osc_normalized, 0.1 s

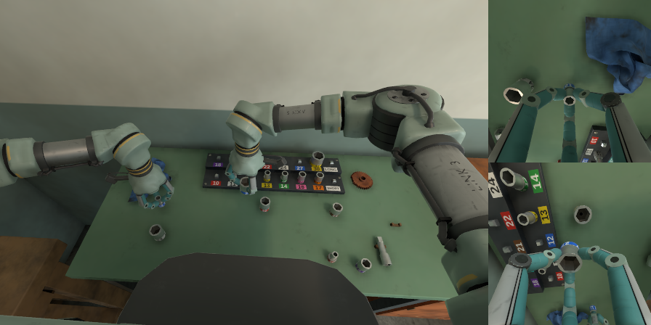R 476 22 92, 0 0 -100, -80 61 0, 31, tips 0 -22 145, 20 11 145, -21 12 145. L 427 287 53, -1 0 -100, 78 62 -1, 11, tips 0 14 145, 12 -8 145, -11 -7 144. Base. Camera 103 8 645, 63 4 -77, 6 -100 0

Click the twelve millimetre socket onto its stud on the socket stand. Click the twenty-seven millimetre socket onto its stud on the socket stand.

[0.084, -0.113, 0.002, 0.000, 0.002, -0.049, 0.78, 0.000, 0.000, 0.000, 0.000, 0.000, 0.000, 0.000, 0.000, 0.000, 0.057, -0.137, 0.008, 0.001, 0.004, -0.047, 0.82, 0.000, 0.000, 0.000, 0.000, 0.000, 0.000, 0.000, 0.000, 0.000, 0.000, 0.000, 0.000]
